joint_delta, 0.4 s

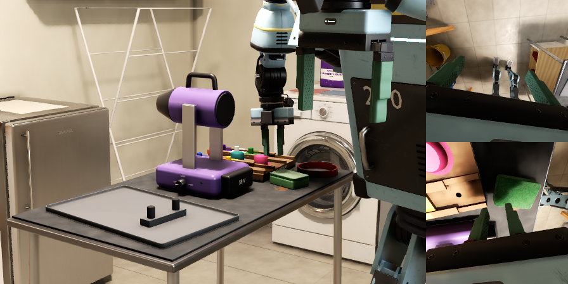R joints 38 133 -120 121 1 17 44, -75 -553 89, 6 14 -99, -44 89 10, 30. L joints 109 33 -68 83 -90 114 -130, 526 215 360, 0 0 -100, 0 -100 0, 110. Torso joints 484. Base. Camera 1165 781 483, -60 -78 -20, -79 61 0

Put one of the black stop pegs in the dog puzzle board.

R375448640635510396545500 L500501500501500500500500 B500500500
